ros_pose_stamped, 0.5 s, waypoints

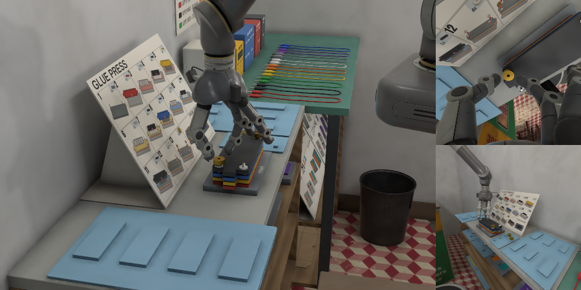R 468 207 98, 0 0 -100, -37 -93 0, 28, tips 0 -27 176, 30 112 167, 0 24 177, -30 112 167. Base. Camera -162 1225 616, 49 -78 -39, -85 -52 -1
pose: {position: {x: 0.4680, y: 0.2074, z: 0.0982}, orientation: {x: -0.982, y: 0.191, z: -0.002, w: 0.001}}
gripper: {position: 0.0280}
thumb: {thumb_x: 0.0000, thumb_y: -0.0268, thumb_z: 0.1756}
index: {index_x: 0.0303, index_y: 0.1118, index_z: 0.1672}
middle: {middle_x: 0.0000, middle_y: 0.0245, middle_z: 0.1774}
ring: {ring_x: -0.0303, ring_y: 0.1118, ring_z: 0.1672}
base: {forward: 0.0000, left: 0.0000, turn_left: 0.000}

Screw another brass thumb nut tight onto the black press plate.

pose: {position: {x: 0.4679, y: 0.2075, z: 0.1126}, orientation: {x: -0.939, y: -0.344, z: -0.004, w: -0.003}}
gripper: {position: 0.0284}
thumb: {thumb_x: 0.0000, thumb_y: -0.0272, thumb_z: 0.1755}
index: {index_x: 0.0303, index_y: 0.1251, index_z: 0.1565}
middle: {middle_x: 0.0000, middle_y: 0.0250, middle_z: 0.1774}
ring: {ring_x: -0.0303, ring_y: 0.1249, ring_z: 0.1574}
base: {forward: 0.0002, left: 0.0000, turn_left: 0.000}
